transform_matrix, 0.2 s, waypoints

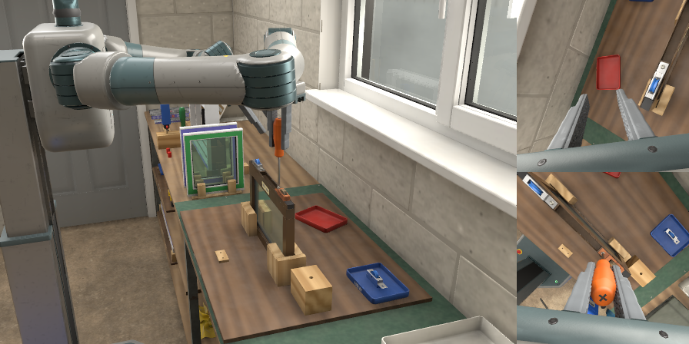R 545 -195 379, -1 0 -100, 58 -81 -1, 27. L 597 67 355, 52 -17 -83, -78 -48 -39, 46. Base. Camera 122 -1388 782, 27 89 -36, 95 -30 -1
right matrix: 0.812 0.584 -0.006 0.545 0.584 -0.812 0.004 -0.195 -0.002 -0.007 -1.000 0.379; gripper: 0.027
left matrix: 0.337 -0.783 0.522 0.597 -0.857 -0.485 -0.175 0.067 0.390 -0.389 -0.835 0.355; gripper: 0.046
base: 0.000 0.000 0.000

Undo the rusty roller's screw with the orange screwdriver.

right matrix: 1.000 0.031 -0.004 0.545 0.031 -1.000 0.007 -0.195 -0.003 -0.007 -1.000 0.378; gripper: 0.017
left matrix: 0.337 -0.783 0.523 0.597 -0.857 -0.485 -0.174 0.068 0.390 -0.389 -0.835 0.356
